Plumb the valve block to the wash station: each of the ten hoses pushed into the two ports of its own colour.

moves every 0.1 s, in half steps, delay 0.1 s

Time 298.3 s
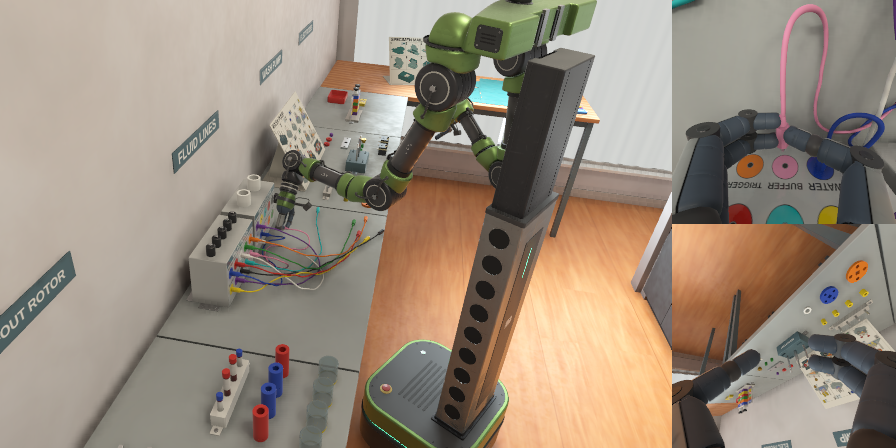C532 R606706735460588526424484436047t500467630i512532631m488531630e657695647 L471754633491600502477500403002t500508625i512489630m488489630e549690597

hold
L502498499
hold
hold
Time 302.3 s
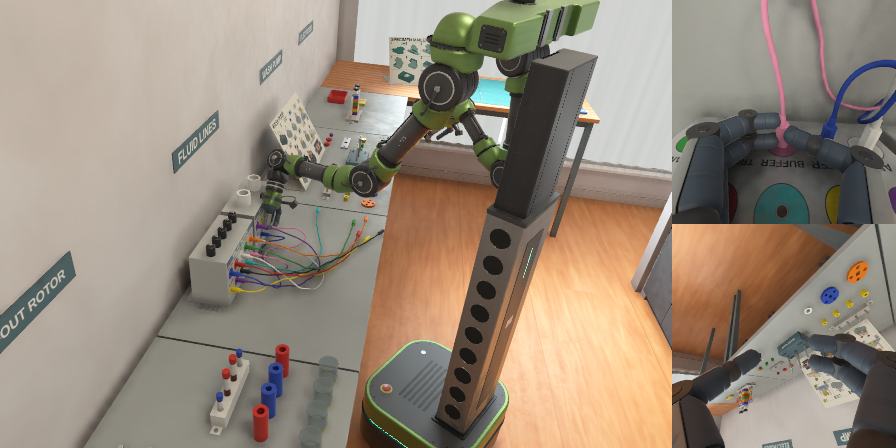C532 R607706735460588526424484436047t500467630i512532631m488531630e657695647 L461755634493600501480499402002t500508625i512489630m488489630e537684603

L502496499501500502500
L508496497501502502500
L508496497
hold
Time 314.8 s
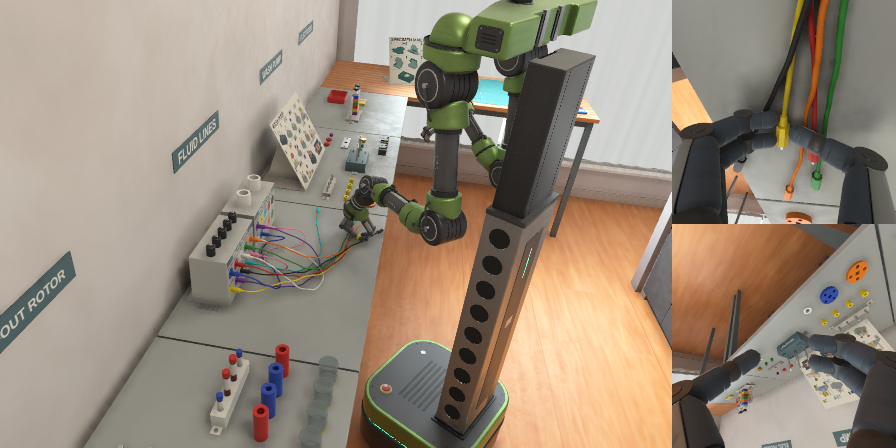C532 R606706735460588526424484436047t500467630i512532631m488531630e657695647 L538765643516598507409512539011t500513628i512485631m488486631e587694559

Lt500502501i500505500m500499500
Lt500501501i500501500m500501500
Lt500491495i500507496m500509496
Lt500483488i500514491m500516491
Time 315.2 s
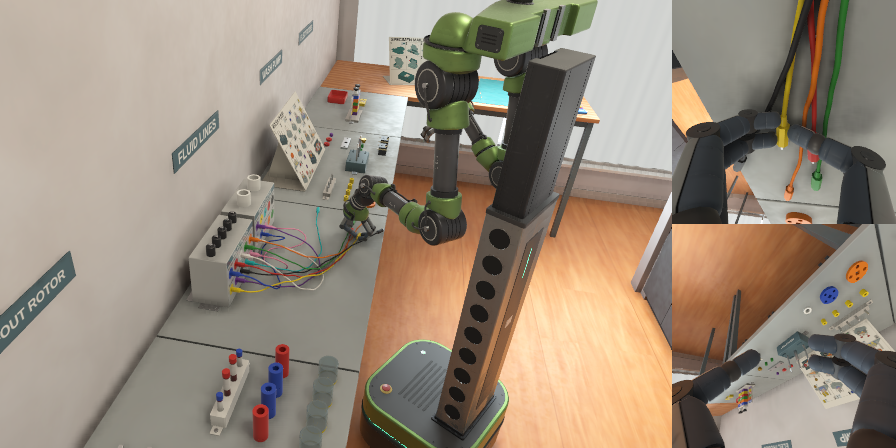C532 R606706735460588526424484436047t500467630i512532631m488531630e657695647 L538765643517598506409513539007t500512629i512489631m488487631e587694559

Lt500478481i500518487m500520487
Lt500480483i500518488
Lt500482486
hold
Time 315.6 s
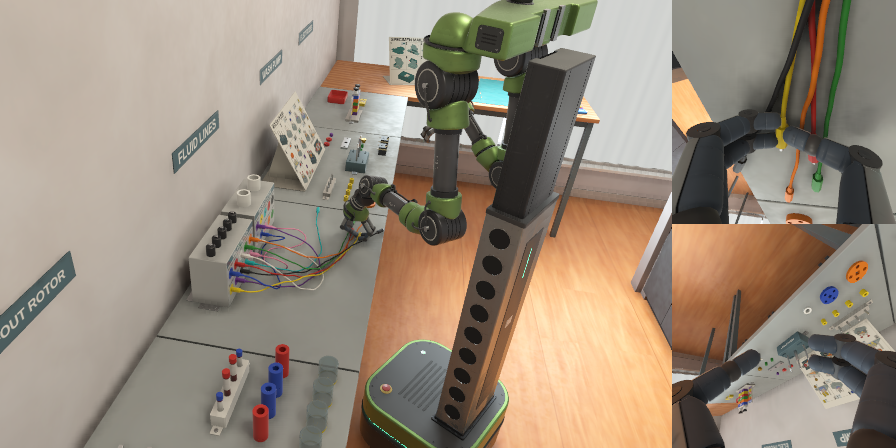C532 R606706735460588526424484436047t500467630i512532631m488531630e657695647 L538765643517598506409513539002t500508625i512489630m488488630e587694559

hold
L495486497500498500500
L488468494500492500500
L470440488500478500500
L451420483500462500500
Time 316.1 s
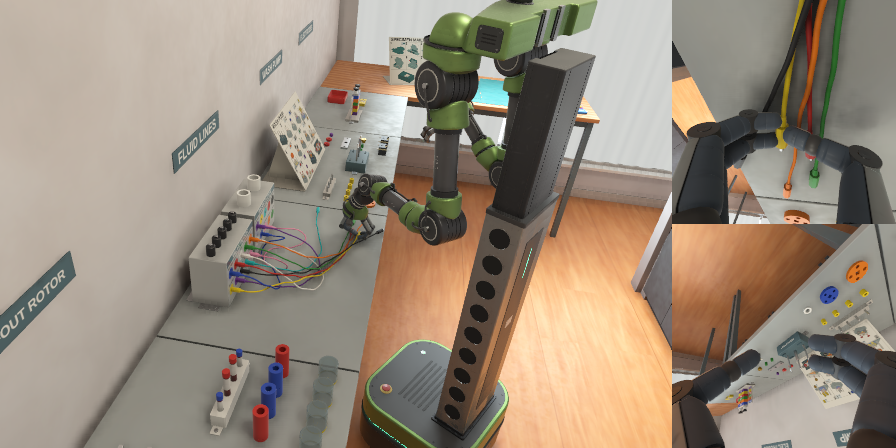C532 R606706735460588526424484436047t500467630i512532631m488531630e657695647 L537763643517598506408513537002t500508625i512490630m488488631e587694559

L426410474500444500500
L408410468498432501500
L396422463497422500500
L390438462497420500500
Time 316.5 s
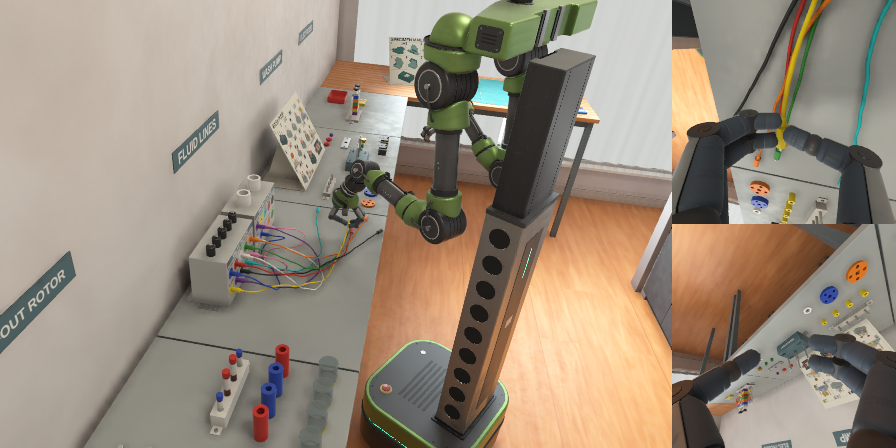C532 R606706735460588526424484436047t500467630i512532631m488531630e657695647 L527751640515598510402513514002t500508625i512490630m488488631e587695562

L389454460497418500500
L388464459498416501500
L390474458498416501500
L391480456498418501500
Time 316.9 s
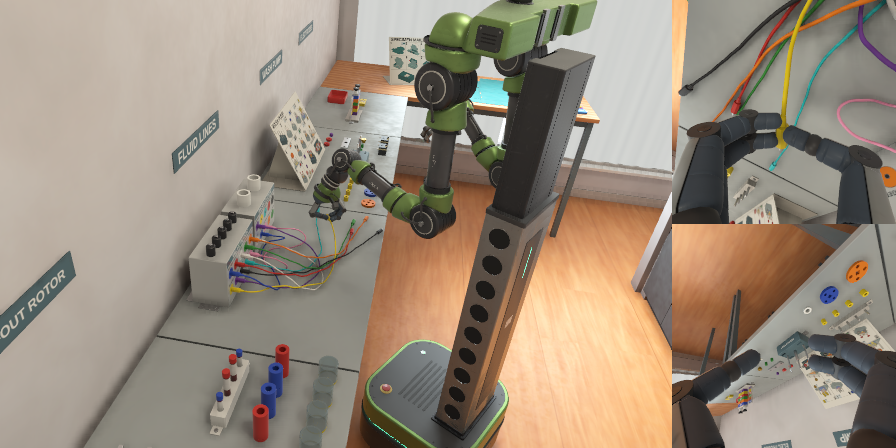C532 R606706735460588526424484436047t500467630i512532631m488531630e657695647 L508742634509598516407514465002t500508625i512490630m488488631e582696571

L393486455497418500500
L393490455499418498500
L393494455499418498500
L395496458499418498500
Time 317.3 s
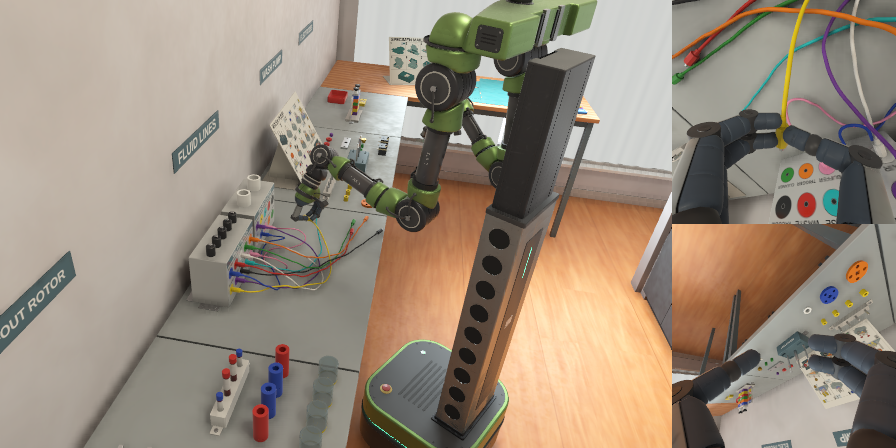C532 R606706735460588526424484436047t500467630i512532631m488531630e657695647 L490740627502598518432514429002t500508625i512490630m488488631e573697580

L403498465497422500500
L413498474498430501500
L428500486498446501500
L441500493498460501500
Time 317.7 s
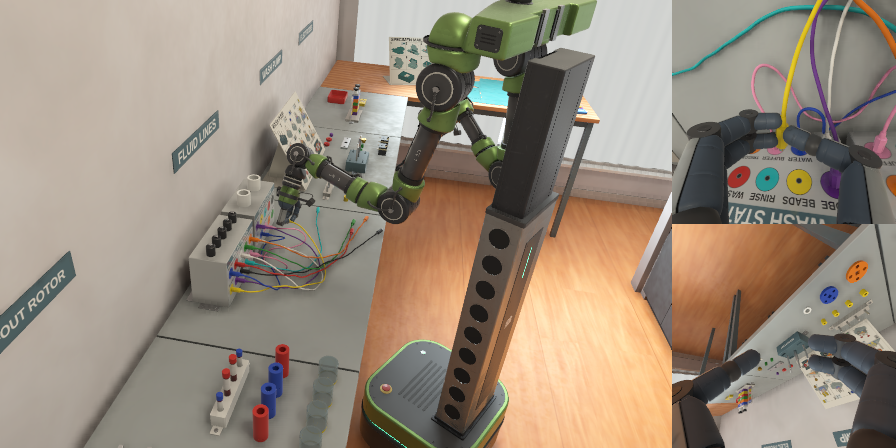C532 R606706735460588526424484436047t500467630i512532631m488531630e657695647 L475740622496598517466514407002t500508625i512490630m488488631e560695587

L463498499
L482498499
L494498499500496500500
hold
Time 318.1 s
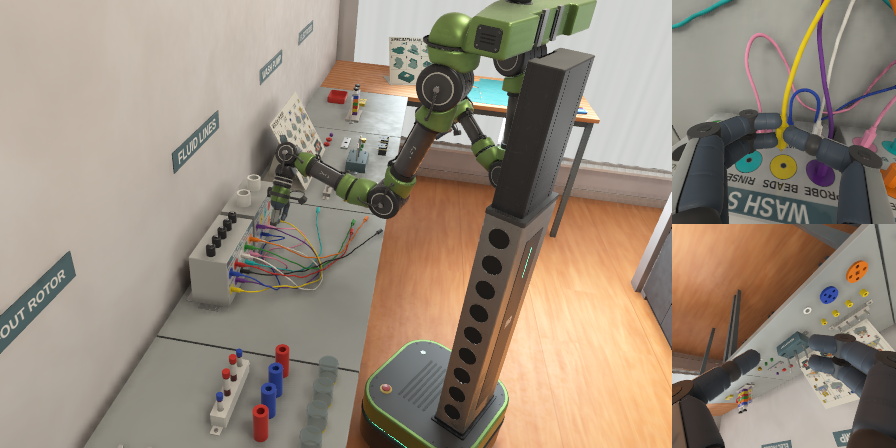C532 R606706735460588526424484436047t500467630i512532631m488531630e657695647 L469740622493599515479514403002t500508625i512490630m488488631e552693590

hold
hold
L484498500
L469498499
L462498500
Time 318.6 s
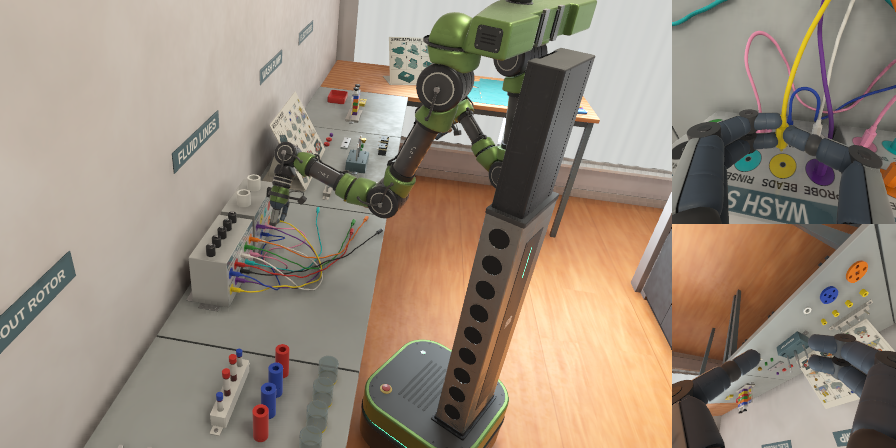C532 R606706735460588526424484436047t500467630i512532631m488531630e657695647 L468740622493599516479514403002t500508625i512490630m488488631e552692590

L463498501
L471498502
L474498503
L474498503500498497500
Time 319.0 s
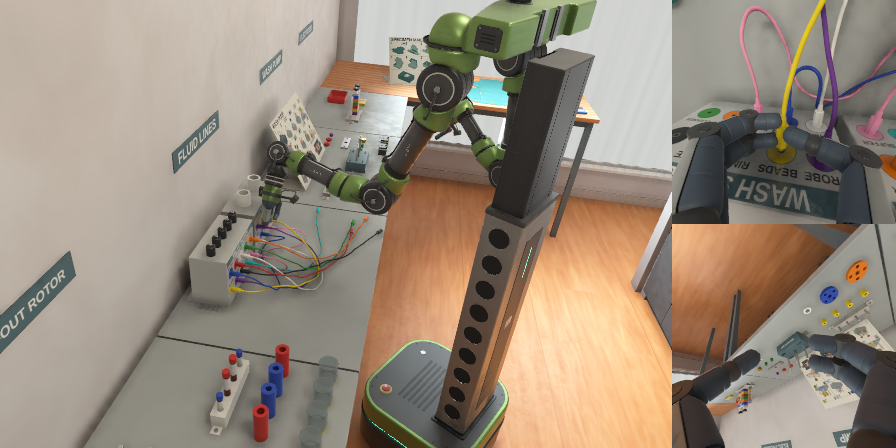C532 R606706735460588526424484436047t500467630i512532631m488531630e657695647 L462740622494599516479514403002t500508625i512490630m488488631e547691592

L470496504500498497500
L461494506499498496500
L459494507
L459494507499498498500
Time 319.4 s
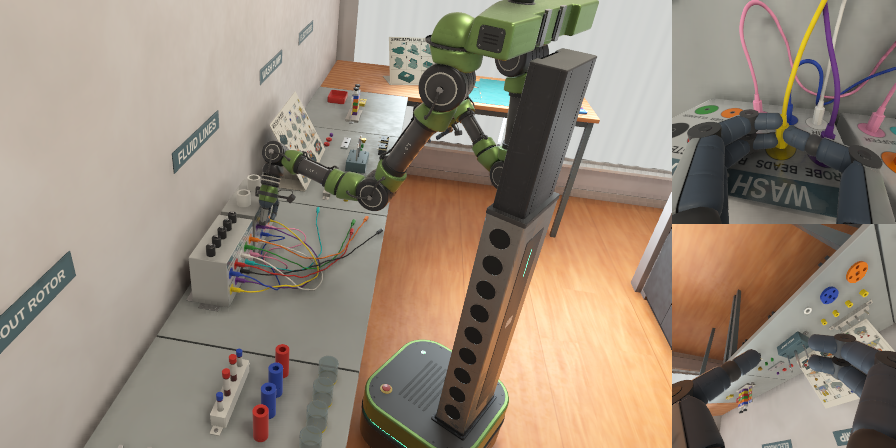C532 R607706735460588526424484436047t500467630i512532631m488531630e657695647 L459740622496599515480514403002t500508626i512490630m488488631e543689593

L470496504
L478496502501500504500
L490498500502500506500
L497498500503500508500
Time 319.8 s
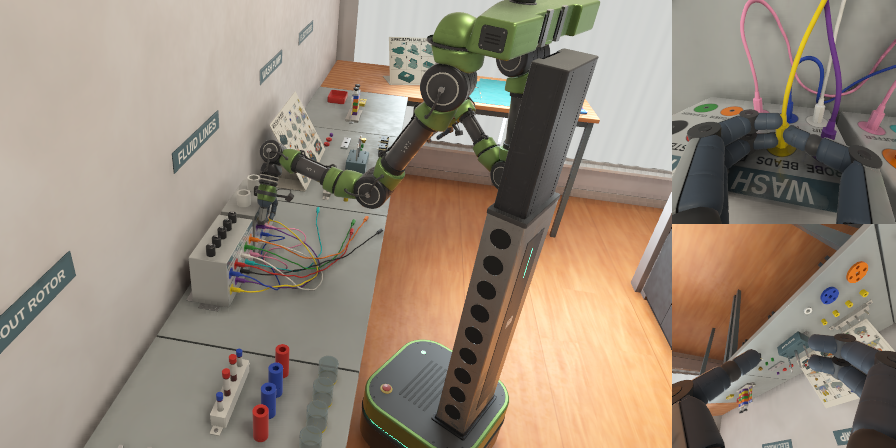C532 R607706735460588526424484436047t500467630i512532631m488531630e657695647 L459740622497599514480513403002t500508626i512490630m488488631e541688594

L503498498502500506500
L504498499
hold
hold
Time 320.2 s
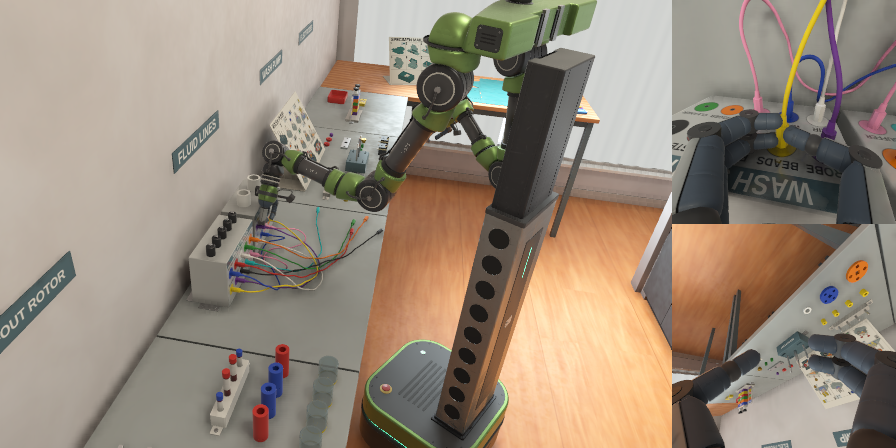C532 R606706735460588526424484436047t500467630i512532631m488531630e657695647 L459740622494599515480514403002t500508626i512490629m488488631e543689593

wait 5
L504498499
hold
hold
hold
Lt500488491i500512493m500514491
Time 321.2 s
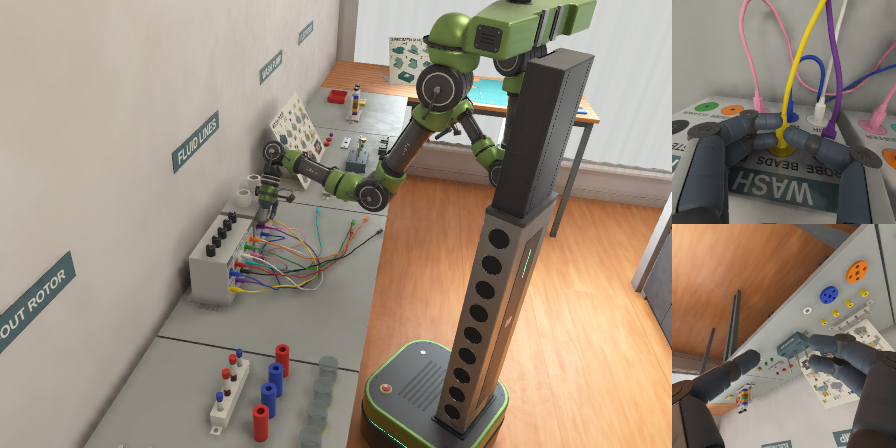C532 R606706735460588526424484436047t500467630i512532631m488531630e657695647 L459740622494599515480514403002t500508626i512490629m488488631e544689593

Lt500499499i500502498m500504497
Lt500508504i500494501m500496500
Lt500510504i500493501m500495500
Lt500510504i500493501m500495500
Li500497501
Lt500503501i500499500m500499500
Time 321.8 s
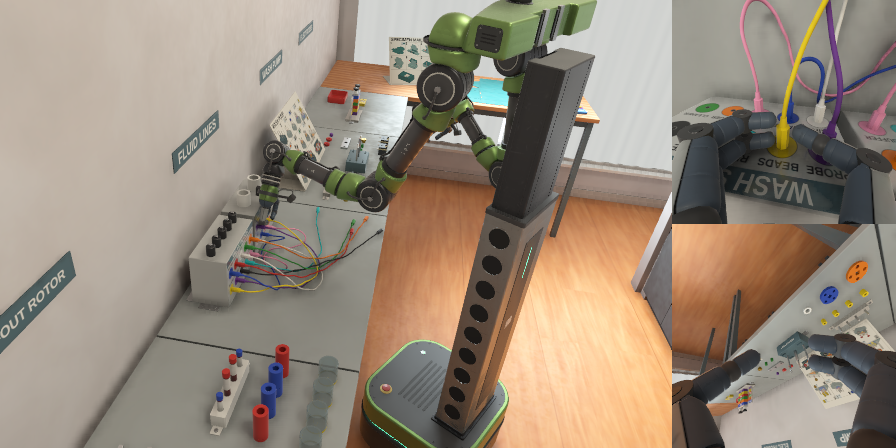C532 R606706735460588526424484436047t500467630i512532631m488531630e657695647 L460740622494599515480514403017t500518629i512483631m488483631e544690593

L503496498500502500500
L508482497t500501500
L515466496500508500500
L532460498498520501500t500499500
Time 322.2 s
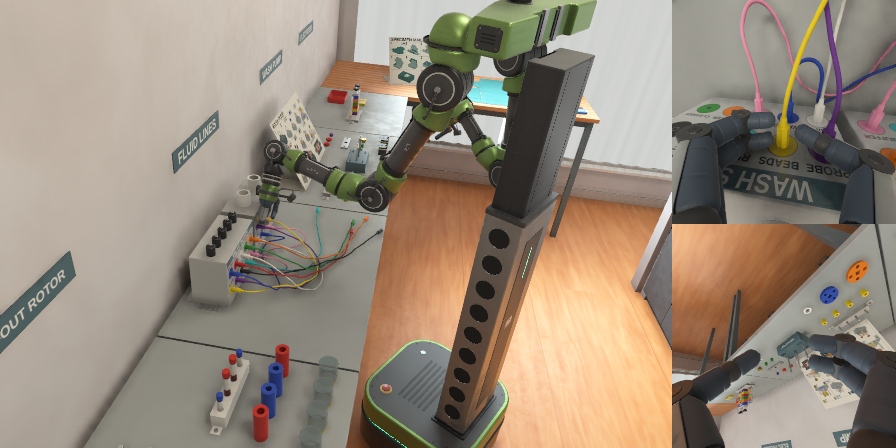C532 R606706735460588526424484436047t500467630i512532631m488531630e657695647 L460739622494599515479514403019t500519630i512483631m488483631e544690593

L553464506498534501500
L585474530497554502500
L612484557495568504500
L630494580494576505500
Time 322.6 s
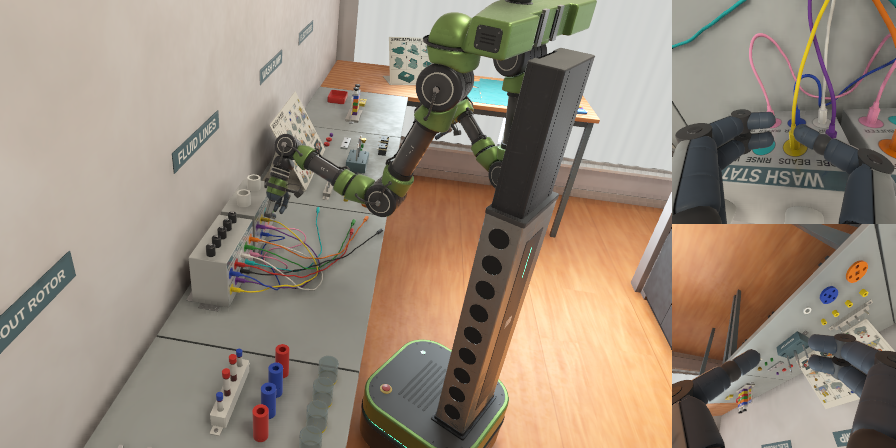C532 R606706735460588526424484436047t500467630i512532631m488531630e657695647 L469734624496599515460512409018t500518630i512483631m488483631e550692591

L640500593495578507500
L642506599497580505500
L644510600497580505500
L645516599499580506500
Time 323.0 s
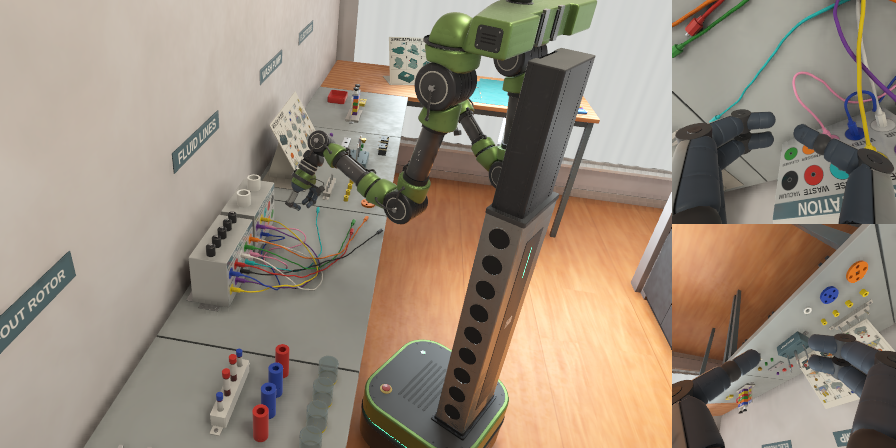C532 R606706735460588526424484437047t500467630i512532631m488531630e657695647 L487734637498599513430508429018t500518630i512483631m488483631e565695587

L647522598499582506500
L648528597501582507500
L647534595501584507500
L646544591502582506500
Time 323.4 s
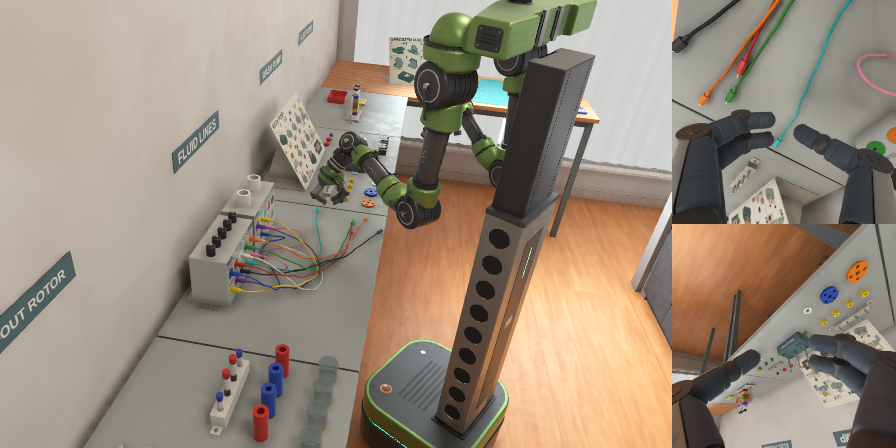C532 R606706735460588526424484436047t500467630i512532631m488531630e657695647 L513737655500599511404503471018t500518630i512483631m488483631e573697582

L642554589502580506500
L634564582504576505500
L623568574504570505500
L599562557504556502500
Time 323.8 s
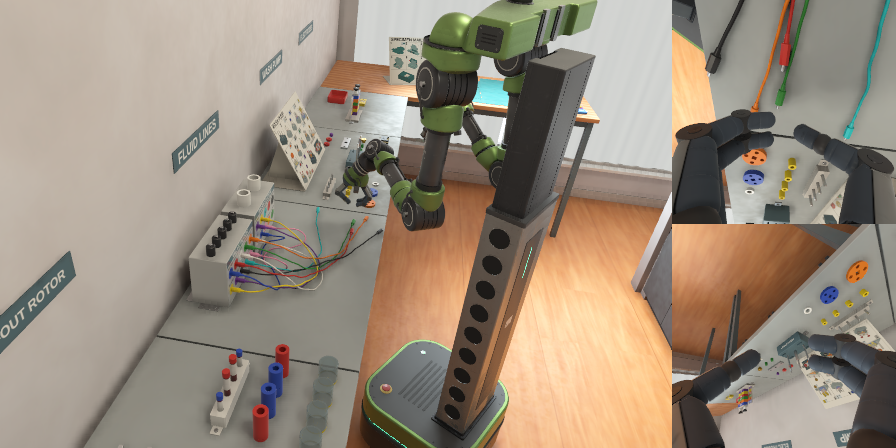C532 R606706735460588526424484437047t500467630i512532631m488531630e657695647 L534746668501599511401500514018t500518630i512483631m488483631e576697578

L574550541504540502500
L544532524503524500500
hold
L508506504
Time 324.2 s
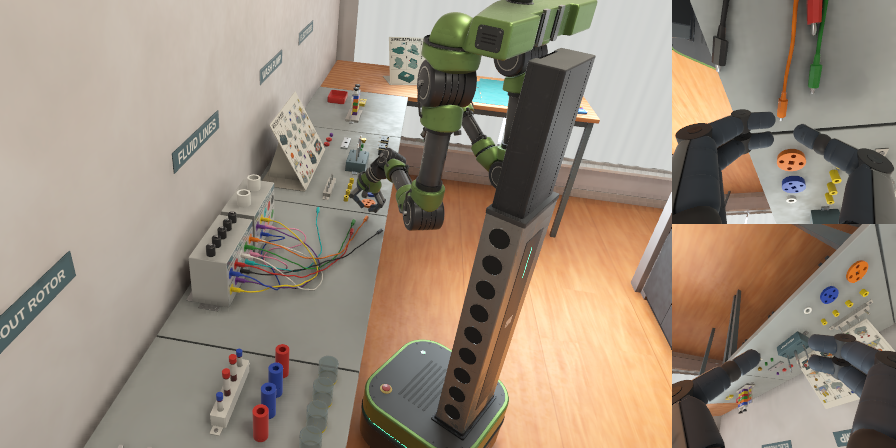C532 R606706735460588526424484436047t500467630i512532631m488531630e657695647 L546753675502599512406498535018t500518630i512483631m488483631e576697577

hold
hold
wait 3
L498500497
hold
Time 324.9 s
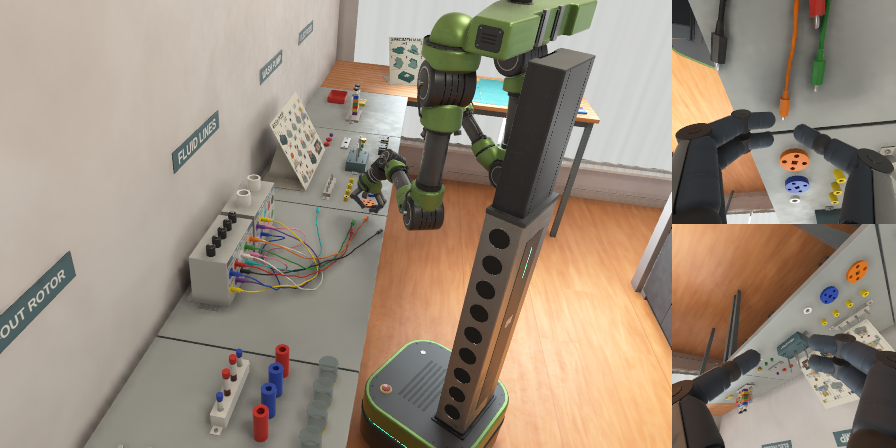C532 R606706735460588526424484436047t500467630i512532631m488531630e657695647 L546754675503599512407498536018t500518630i512483631m488483631e576697577

hold
hold
hold
L499510496
L499522493
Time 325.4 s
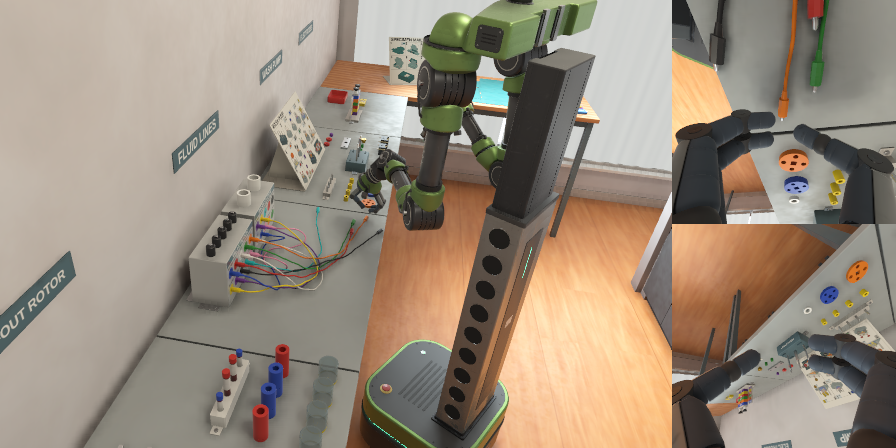C532 R606706735460588526424484436047t500467630i512532631m488531630e657695647 L546754675503599512407498536018t500518630i512483631m488483631e576697577

L497540490
L497552490
L497554492
L498546494t500495500i500504500m500504500
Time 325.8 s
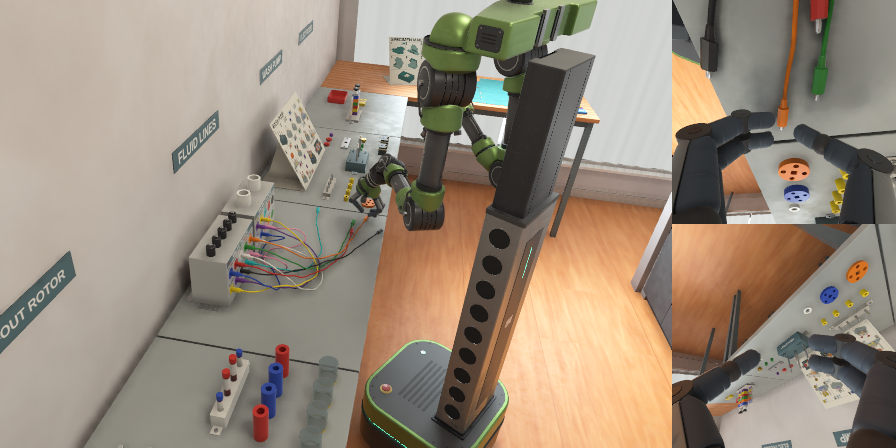C532 R606706735460588526424484436047t500467630i512532631m488531630e657695647 L545758674503599512407498536018t500518630i512483631m488483631e576697577

L500530497i500505500m500505500
Lt500494500i500505500m500505500
Lt500494500i500505500m500505500
Lt500499500i500501500m500501500
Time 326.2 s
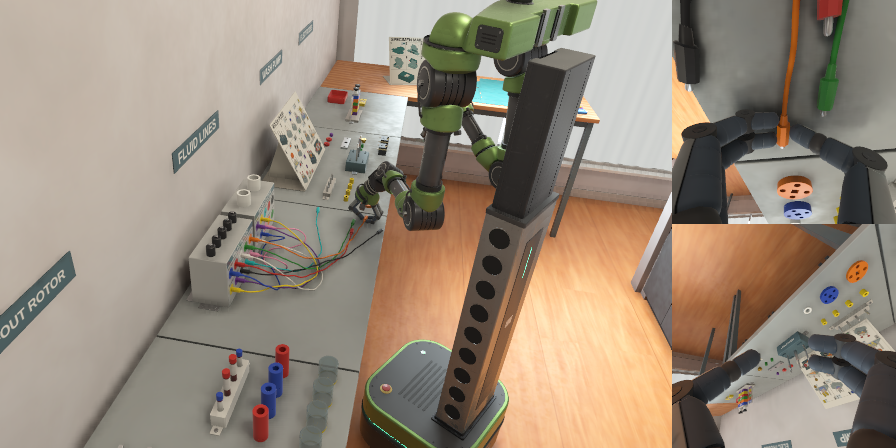C532 R606706735460588526424484436047t500467630i512532631m488531630e657695647 L545765674503599512407498536009t500514630i512487631m488487631e576697577

Lt500491494i500507496m500507496
Lt500483486i500513491m500514491
Lt500478480i500518488m500519487
L500498497500498500500t500479482i500518488m500519488
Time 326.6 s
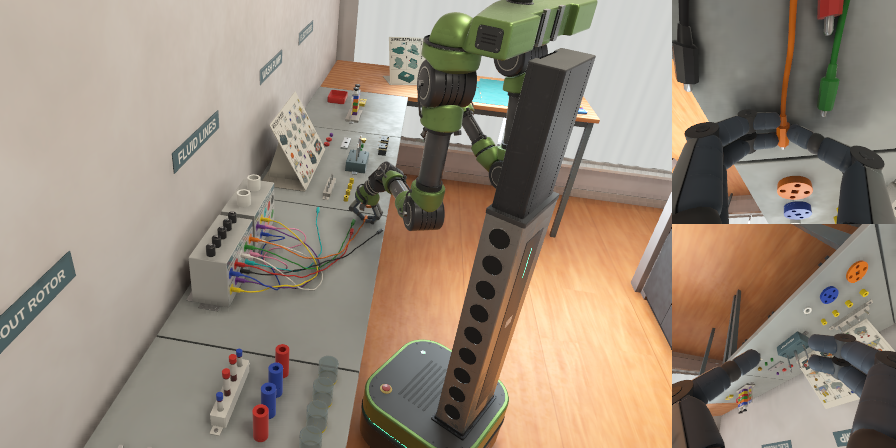C532 R606706735460588526424484436047t500467630i512532631m488531630e657695647 L545765674503599512407498536006t500511629i512488630m488488630e576697577

L493484495500494500500t500482486
L483466491500488500500t500482487
L455448479500470500500
L428438468500450500500
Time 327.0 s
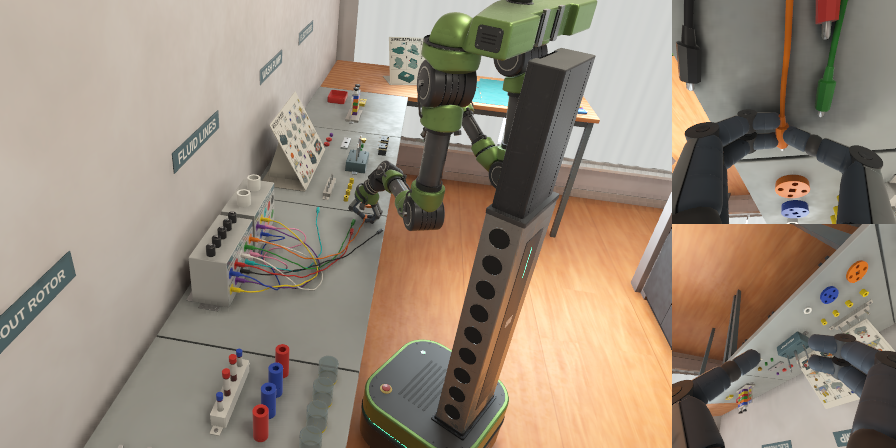C532 R606706735460588526424484436047t500467630i512532631m488531630e657695647 L544763673502599512406498534002t500508625i512488630m488488630e576697577

L401442456499432498500
L383452450499420498500
L374466444497414500500
L371476441497410500500
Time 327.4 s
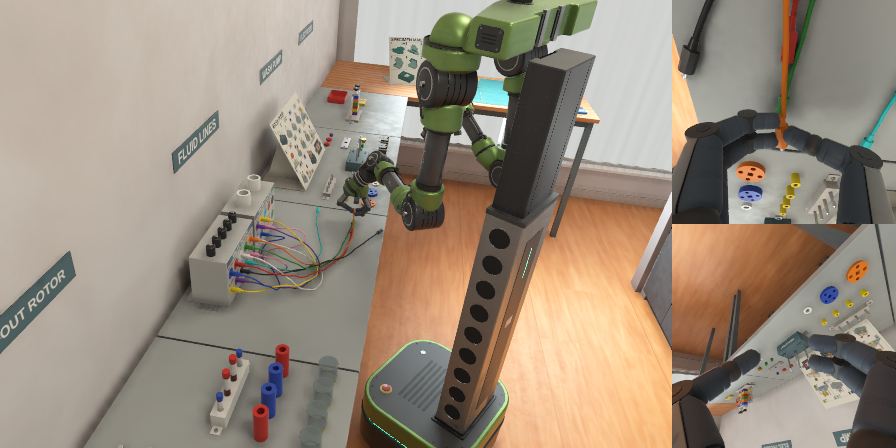C532 R606706735460588526424484436047t500467630i512532631m488531630e657695647 L533755669500599512400499509002t500508625i512488630m488488630e576697579

L372484438497410500500
L372488436497410500500
L371492434497410500500
L372496433497410500500
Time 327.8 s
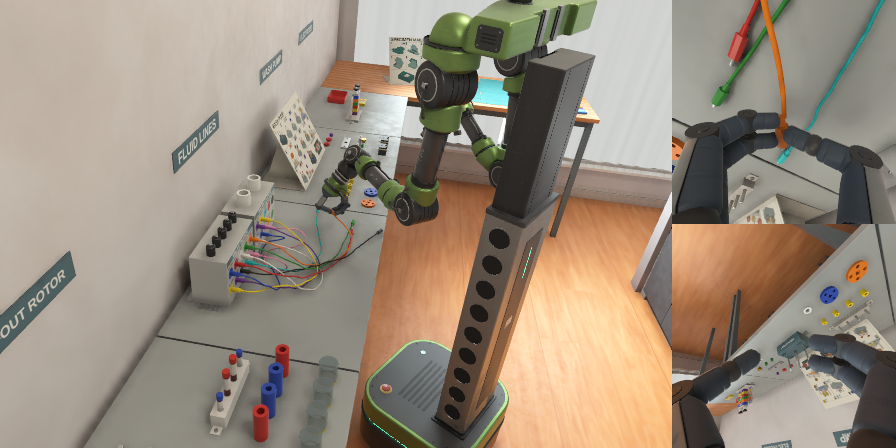C532 R606706735460588526424484436047t500467630i512532631m488531630e657695647 L510752659495599510410500457002t500508625i512488630m488488630e571696586

L372500433497410500500
L375502436497412500500
L384508444499416498500
L394512457500422500500
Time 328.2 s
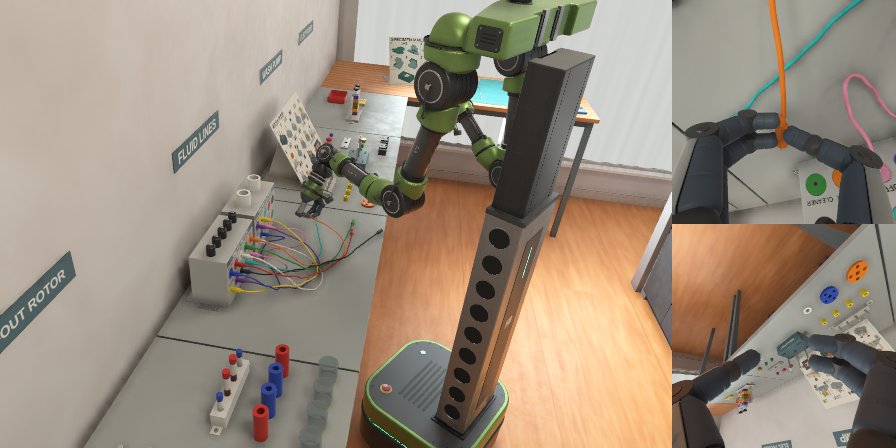C532 R606706735460588526424484436047t500467630i512532631m488531630e657695647 L490752649492600506441500419002t500508625i512488630m488488630e561694594

L412514473500438500500
L430512486500456500500
L457508494
L478502497498488501500
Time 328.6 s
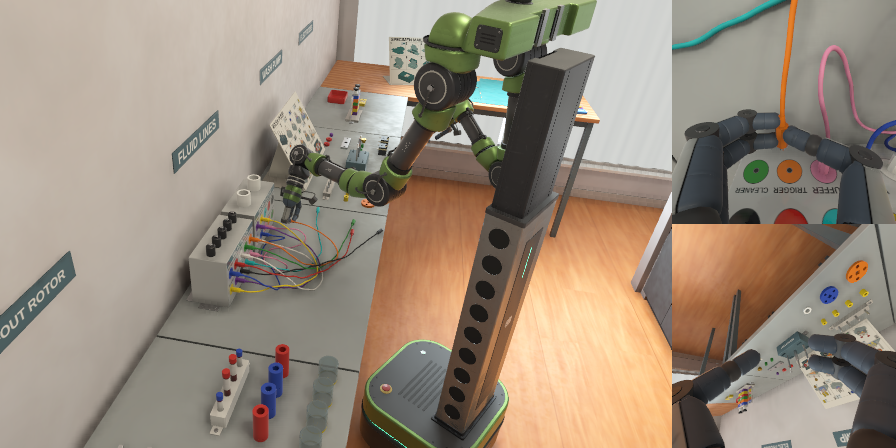C532 R606706735460588526424484436047t500467630i512532631m488531630e657695647 L475754644491600503474501404002t500508625i512488630m488488630e549689602

L493500498
hold
hold
hold
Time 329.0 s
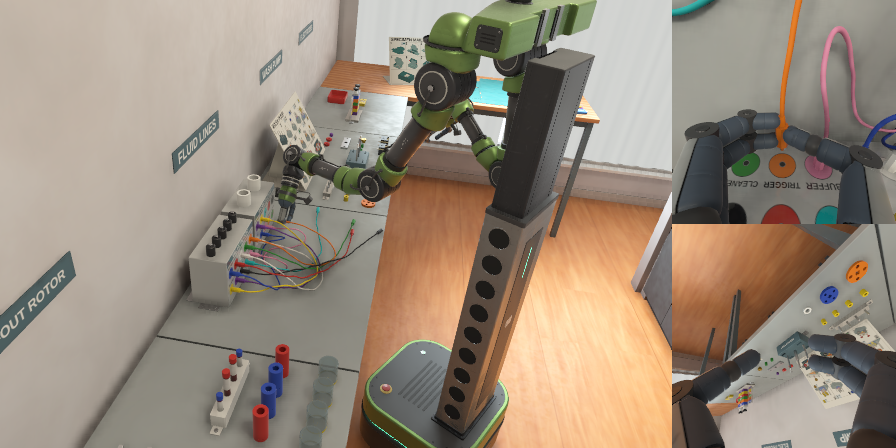C532 R606706735460588526424484436047t500467630i512532631m488531630e657695647 L472755643491600502479500402002t500508625i512488630m488488630e546688604

L486498501
L471498502
L464498503
L466498502
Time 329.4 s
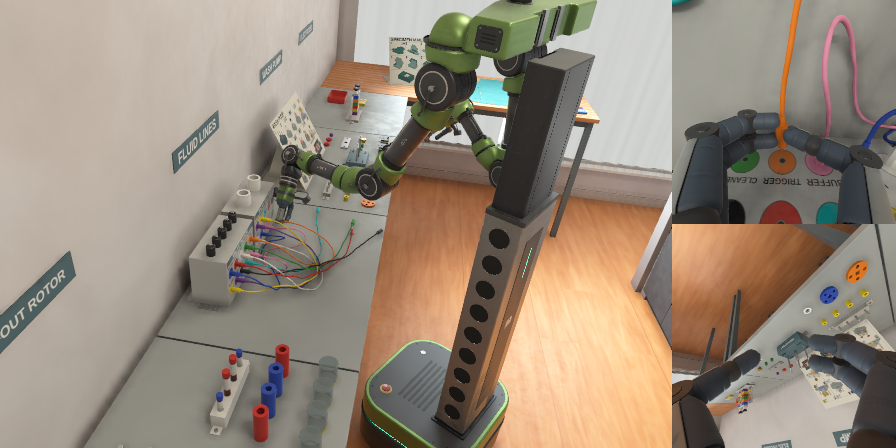C532 R606706735460588526424484436047t500467630i512532631m488531630e657695647 L469755644491600502479500402002t500508625i512488630m488488630e544687604

L471498502
L474498503502500499500
L473498504500498497500
L470498504499498496500
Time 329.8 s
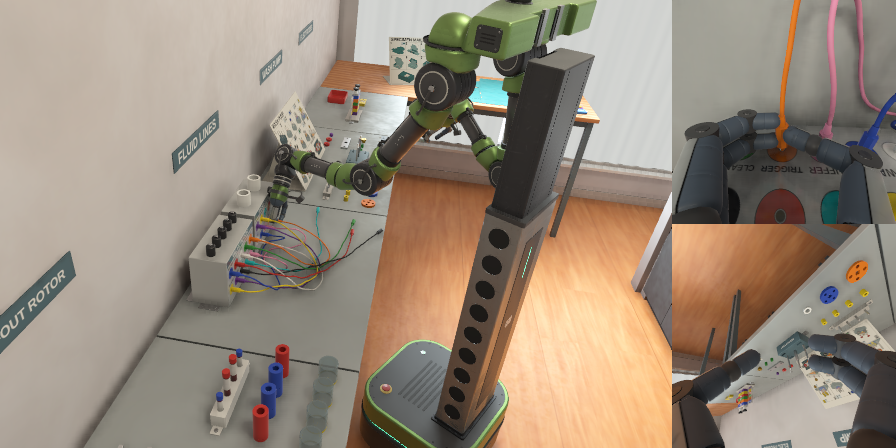C532 R606706735460588526424484436047t500467630i512532631m488531630e657695647 L465755644492600502479500402002t500508625i512488630m488488630e540684607

L464496506499496496500
L461496506
L463496504500498497500
L470496504
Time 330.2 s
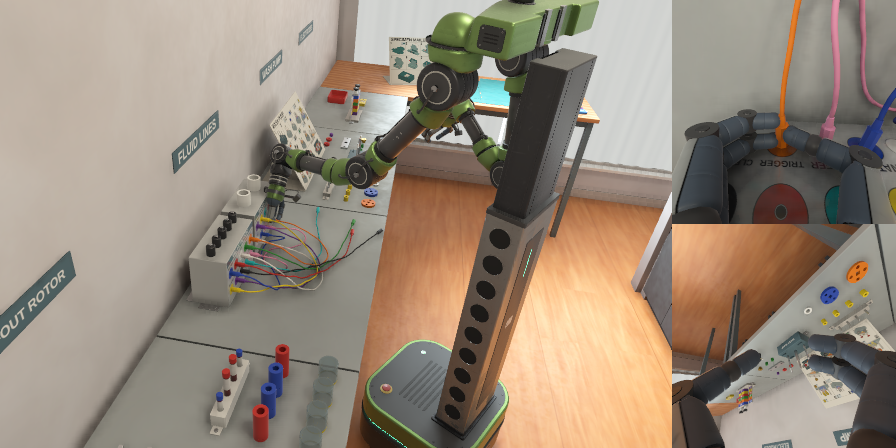C532 R607706735460588526424484437047t500467630i512532631m488531630e657695647 L463755645494600501480499402002t500508625i512488630m488488630e535681609

L480496503502500499500
L490496500501500502500
L499496498501500502500
L506496498501500502500
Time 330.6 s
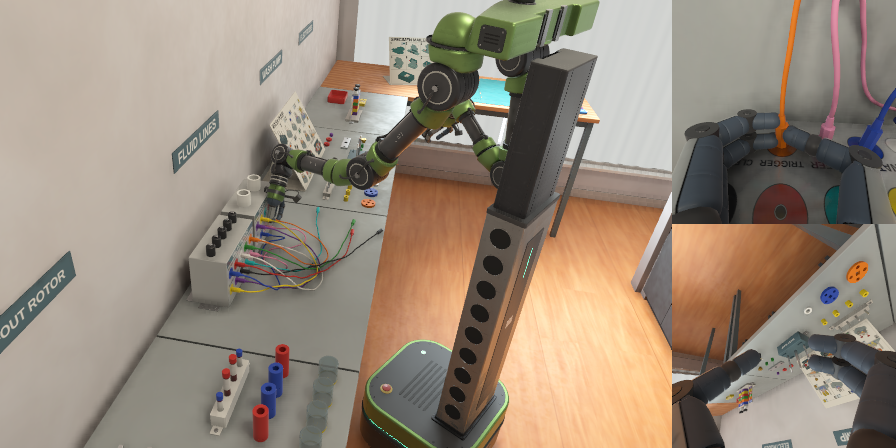C532 R607706735460588526424484436047t500467630i512532631m488531630e657695647 L463755645492600501480500402002t500508625i512488630m488488630e536681609

hold
hold
L503496498
L503496498500500500500
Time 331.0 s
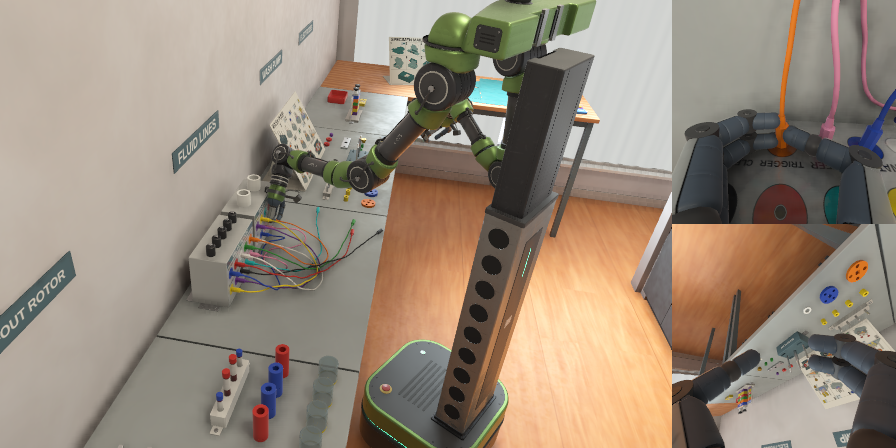C532 R605706735460588526424484436047t500467630i512532631m488531630e657695647 L463755645492600502479500402002t500508625i512488630m488488630e538683608

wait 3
Lt500488492i500513492m500514492
Lt500500499i500503497m500504497
Lt500509504i500496500m500496500
Lt500510504i500495500m500495500
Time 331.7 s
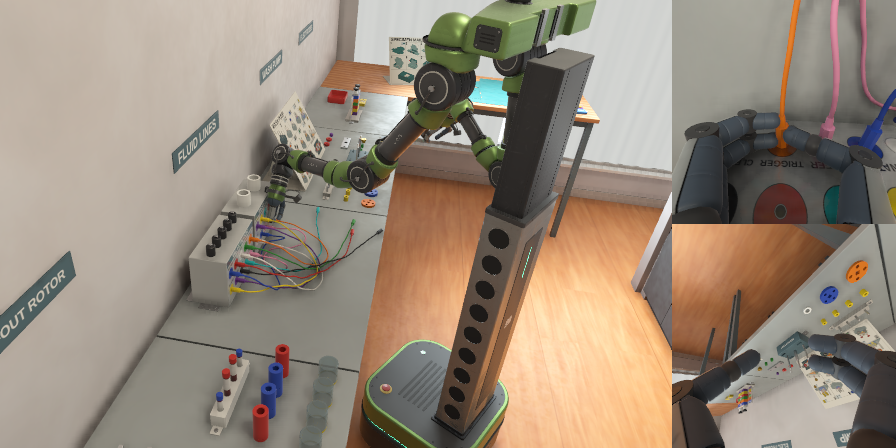C532 R606706735460588526424484436047t500467630i512532631m488531630e657695647 L463755645492600501479500402003t500508625i512488630m488488631e538683608

Lt500510505i500495501m500495500
Lt500505502m500497500
Lt500501500i500499500m500499500
L502496499
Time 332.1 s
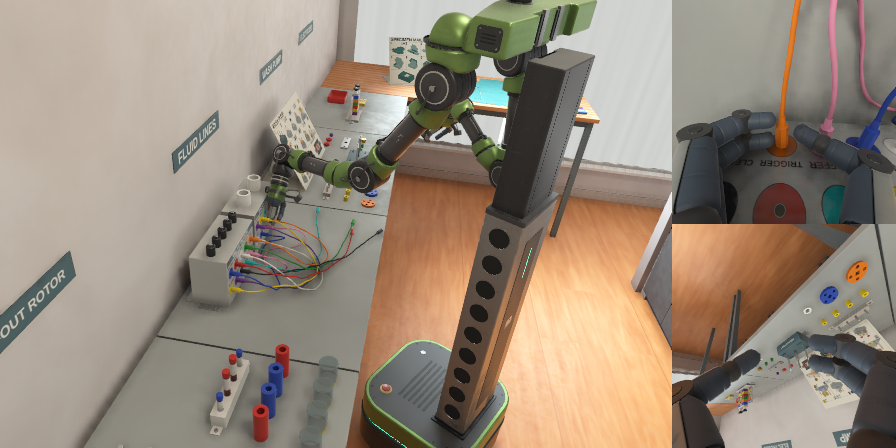C532 R606706735460588526424484436047t500467630i512532631m488531630e658695647 L463754644492600501479500402019t500519630i512483631m488483631e538683608

L507482499500502500500m500501500
L514468499500506500500
L531460501501518502500
L549462507501534502500
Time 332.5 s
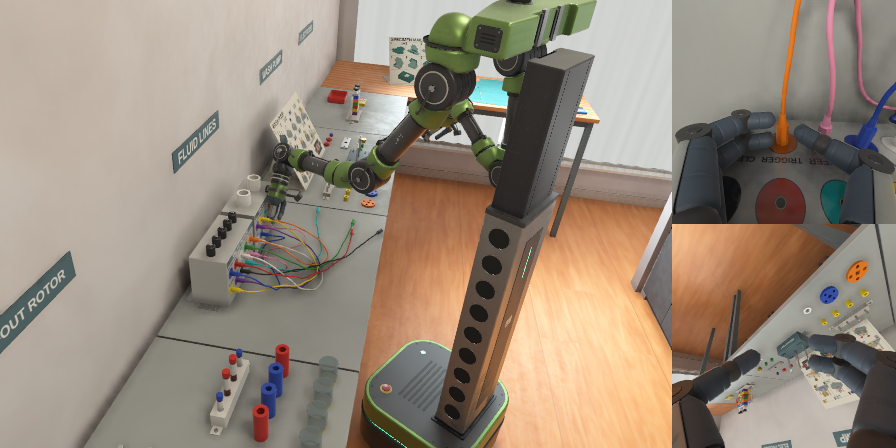C532 R606706735460588526424484436047t500467630i512532631m488531630e657695647 L464753644492600501478500402018t500518629i512483630m488483630e539683607

L563472531501554502500
L570484559500570503500
L570494585500580503500
L571500599500584503500
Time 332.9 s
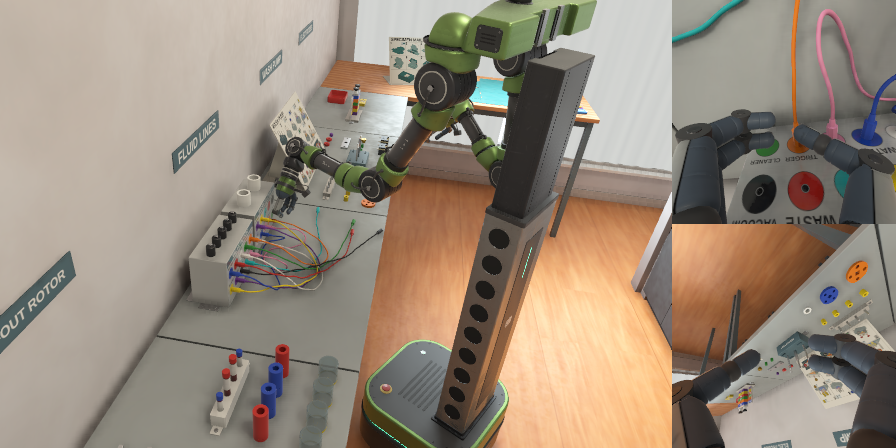C532 R606706735460588526424484436047t500467630i512532631m488531630e657695647 L472748648492600504456500410018t500518629i512483630m488484630e548688603

L572504604501586502500
L577508603502586503500
L578512599502588503500
L580514595502588503500
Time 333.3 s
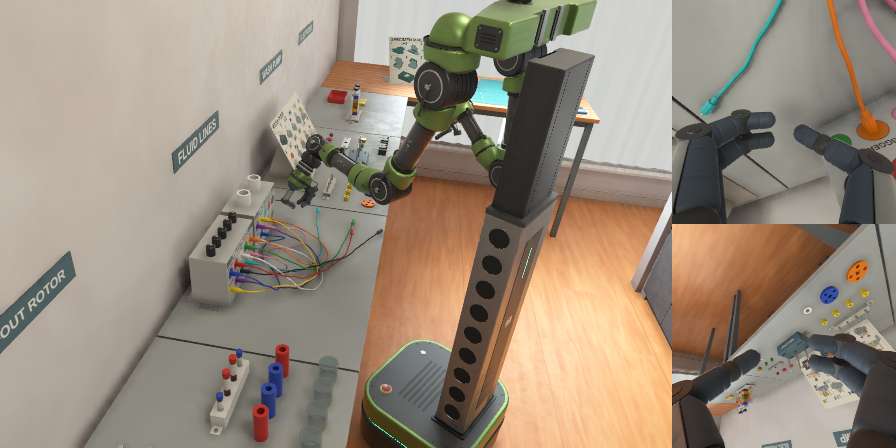C532 R606706735460588526424484437047t500467630i512532631m488531630e657695647 L482748662493600507424499435018t500518629i512483630m488484630e555690604

L577518587504584502500
L572522578503576500500
L558520564503562500500
L545518546503546500500
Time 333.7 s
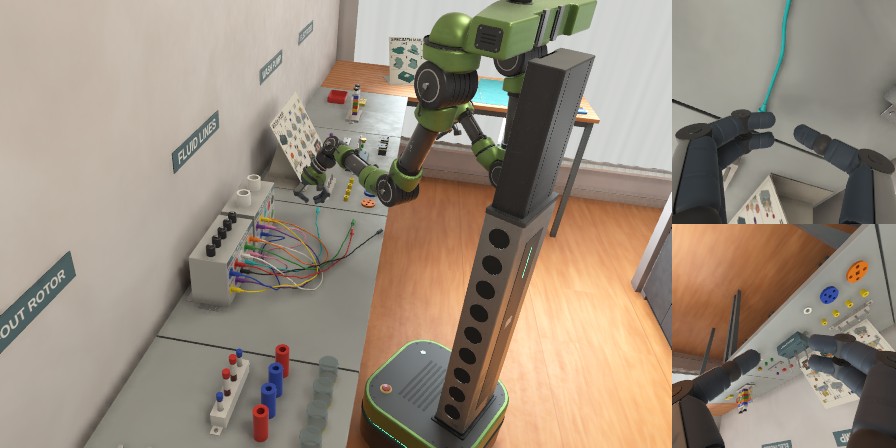C532 R606706735460588526424484436047t500467630i512532631m488531630e657695647 L495751679496599511402498481018t500518629i512483630m488484630e560692603

L527512527503528500500
L516506513
hold
hold
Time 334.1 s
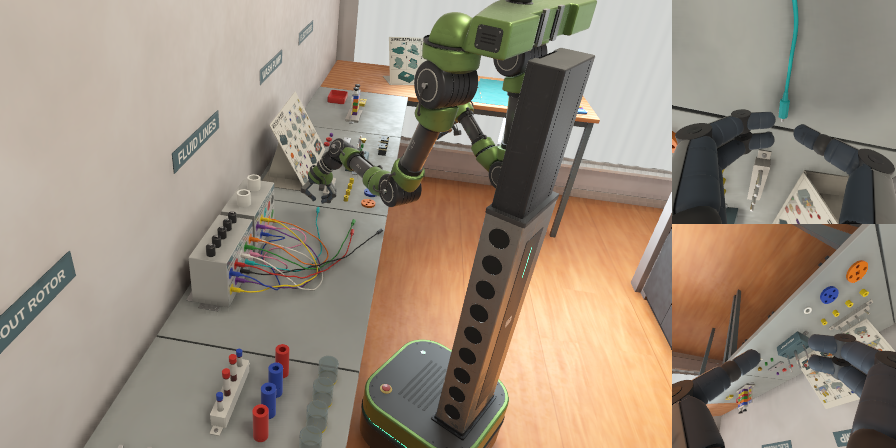C532 R606706735460588526424484436047t500467630i512532631m488531630e657695647 L500754685498599512400498501018t500518629i512483630m488484630e562692603

hold
L500498497
L500500497
L499510496
L498522494500502500500
L497540490
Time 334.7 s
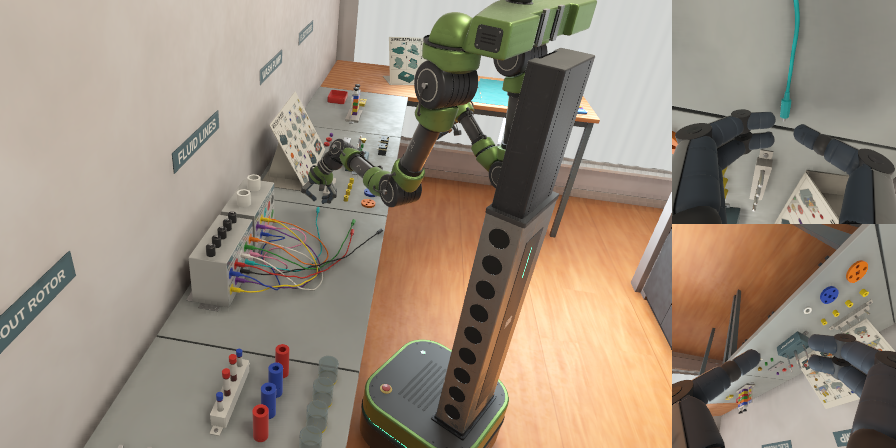C532 R606706735460588526424484436047t500467630i512532631m488531630e657695647 L501754685499599512400498502018t500518629i512483630m488484630e562692603

L497552490
L497554490
L498546494t500496500i500504500m500504500
L499530496t500495500i500505500m500505500
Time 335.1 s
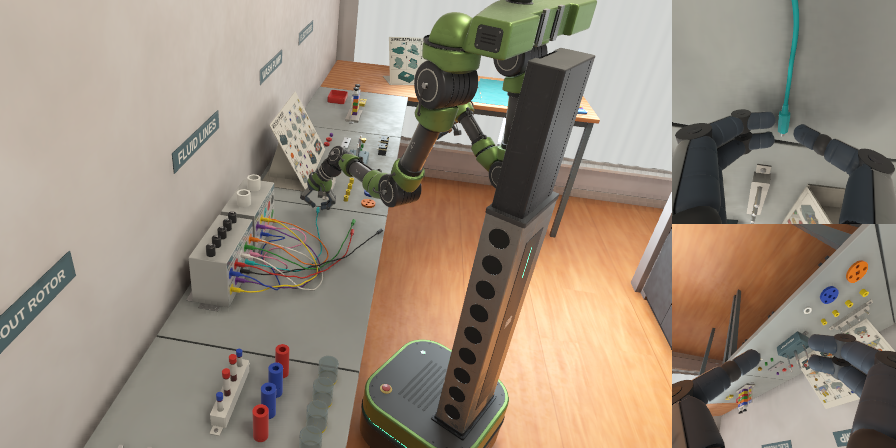C532 R606706735460588526424484436047t500467630i512532631m488531630e657695647 L500761684499599512400499503018t500518629i512483630m488484630e561692603

Lt500495500m500505500
Lt500495500i500505500m500505500
Lt500501500i500505500m500499500
Lt500499500i500501500m500501500
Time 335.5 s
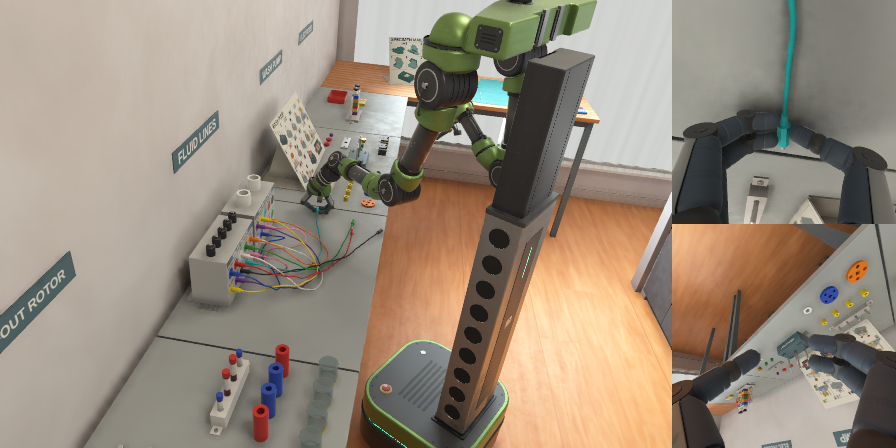C532 R606706735460588526424484436047t500467630i512532631m488531630e657695647 L500765684499599512400498503008t500513629i512488631m488488631e561692603

Lt500491494i500506496m500507496
Lt500482487i500512492m500514492
L500498497t500477480i500517488m500519488
L499482496500496500500t500479482
